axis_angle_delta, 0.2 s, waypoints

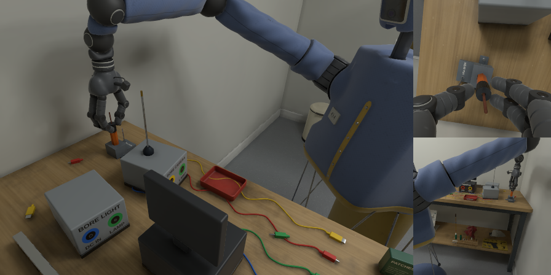R 916 -89 125, 3 4 -100, 57 82 5, 24, tips 0 -24 176, 15 23 179, -15 23 178. Base. Camera 715 666 552, -13 -83 -55, -99 13 3

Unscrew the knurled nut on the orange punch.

position: -0.1 0.1 0.0; rotation: 0.01 -0.02 -1.00 23.0; gripper: 2.4; thumb: 0.0 0.0 0.0; index: 0.0 0.0 0.0; middle: 0.0 0.0 0.0
base: 0.0 0.0 0.0
